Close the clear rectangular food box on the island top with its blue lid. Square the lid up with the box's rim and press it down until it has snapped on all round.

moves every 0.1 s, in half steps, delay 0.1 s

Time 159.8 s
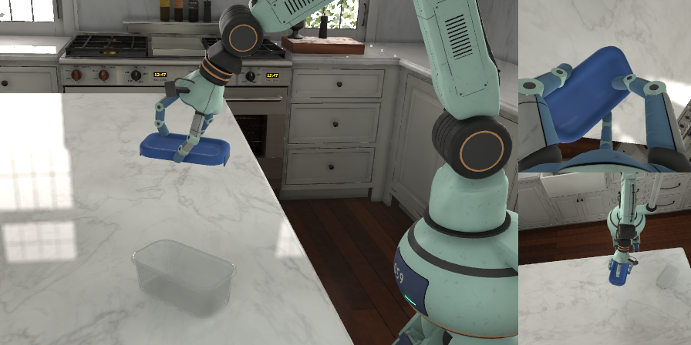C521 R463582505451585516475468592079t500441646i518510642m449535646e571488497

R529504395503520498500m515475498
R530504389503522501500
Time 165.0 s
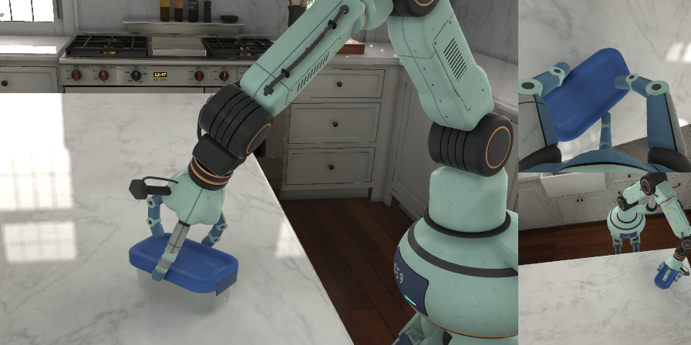C521 R469601440460587527511475596097t500433646i527515644m439538646e554504469

R499476498t500496500i531518503m495501500
R497476499t500504500m504496500
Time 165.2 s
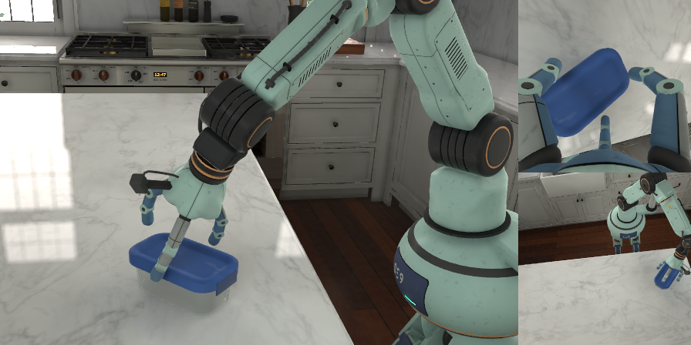C521 R469599440460587527511475596126t500426646i552530648m432541646e555503470

R500486500i507504499m508495501
Rt500503500i503502499m506496500
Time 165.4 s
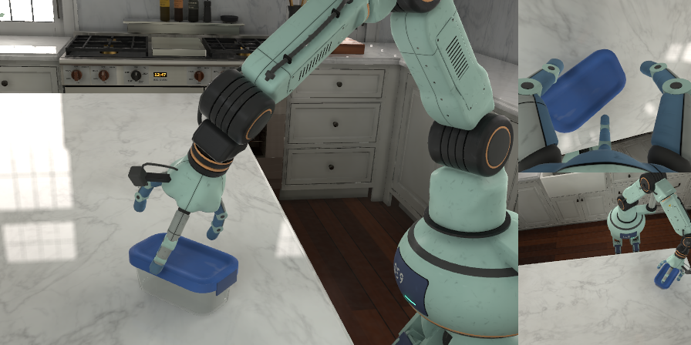C521 R469597440460587527511475596123t500430646i557533647m437537647e555503470

hold
hold
Rt500505500i495497500m505497500
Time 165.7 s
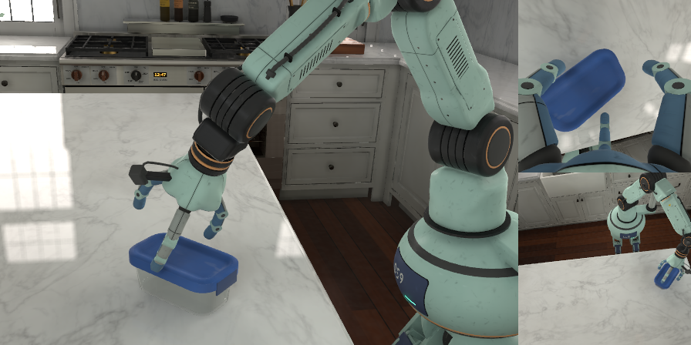C521 R469597440460587527511475596121t500431646i559534647m440535647e555503470

R502502499t500511500i490494500m510494500
R504502499i490494500m510494500
